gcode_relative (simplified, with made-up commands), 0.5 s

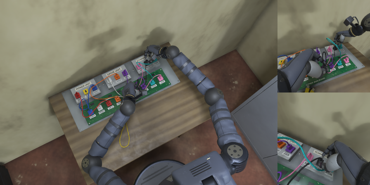R 759 -204 84, 0 34 -94, 100 0 0, 10, tips 15 29 125, 16 65 125, 6 43 74, -10 40 66, -22 39 59. L 593 -55 146, 0 -56 -83, -100 0 -1, 3, tips 17 -35 124, 16 -60 125, 7 -45 62, -10 -43 56, -22 -42 51. Base. Camera 152 223 1489, 30 -19 -94, -47 -88 3

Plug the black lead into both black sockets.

T1 G91 G1 X-3.0 Y3.3 Z0.1 A0.0 B0.0 C-0.5 S0.0
T1 M100 (thumb) 0.2 8.4 0.1
T1 M100 (index) 0.2 -7.4 0.2
T2 G91 G1 X0.0 Y0.0 Z0.0 A0.0 B0.0 C0.0 S0.0
